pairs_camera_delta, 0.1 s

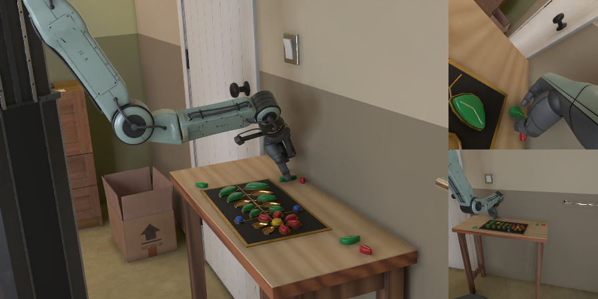R 179 65 1647, 40 88 26, 0 -29 96, 20, tips 19 29 149, 20 83 150, 8 53 90, -14 48 79. Base. Camera 575, -7 -96 -29

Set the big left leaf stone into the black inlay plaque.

position x=+1 y=+7 z=+2 rotation rx=+0.0 ry=+0.1 rz=-0.1 grip=+1 thumb thumb_x=+0 thumb_y=+0 thumb_z=+0 index index_x=+0 index_y=+0 index_z=+0 middle middle_x=+0 middle_y=+0 middle_z=+0 ring ring_x=+0 ring_y=+0 ring_z=+0 | base forward=+0 left=+0 turn_left=+0.0
